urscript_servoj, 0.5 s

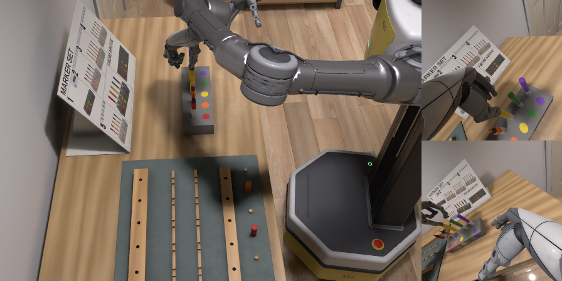R joints 30 81 -40 118 -87 28 -103, 526 -187 139, -2 90 -43, 91 -16 -38, 104, tips 9 -10 133, 25 112 135, 6 113 135, -11 113 131. L joints 100 49 -90 89 -100 59 -124, 674 59 173, -6 1 -100, -98 19 6, 24, tips 15 -31 134, 26 -71 136, 7 -71 135, -11 -43 71. Torso joints 659. Base. Camera 460 1104 1145, 8 -62 -78, -99 -13 0
servoj([0.5242, 1.4132, -0.6919, 2.0526, -1.5155, 0.4959, -1.8025]) # right
rq_move(0) # right
set_thumb([0.009, -0.010, 0.133]) # right
set_index([0.025, 0.112, 0.135]) # right
set_middle([0.006, 0.113, 0.135]) # right
set_ring([-0.011, 0.113, 0.131]) # right
servoj([1.7438, 0.8541, -1.5717, 1.5533, -1.7459, 1.0326, -2.1647]) # left
rq_move(196) # left
set_thumb([0.015, -0.031, 0.134]) # left
set_index([0.026, -0.071, 0.136]) # left
set_middle([0.007, -0.071, 0.135]) # left
set_ring([-0.011, -0.043, 0.071]) # left
set_torso([0.659])
set_base([0.000, 0.000, 0.0000])

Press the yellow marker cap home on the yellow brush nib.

servoj([0.5300, 1.4056, -0.6940, 2.0430, -1.5118, 0.5026, -1.8073]) # right
set_middle([0.007, 0.113, 0.135]) # right
servoj([1.7278, 0.8424, -1.6040, 1.5398, -1.7612, 0.9927, -2.1582]) # left
rq_move(195) # left
set_thumb([0.015, -0.030, 0.134]) # left
set_middle([0.007, -0.072, 0.135]) # left
set_ring([-0.011, -0.044, 0.071]) # left
set_torso([0.658])
set_base([0.000, 0.000, 0.0003])
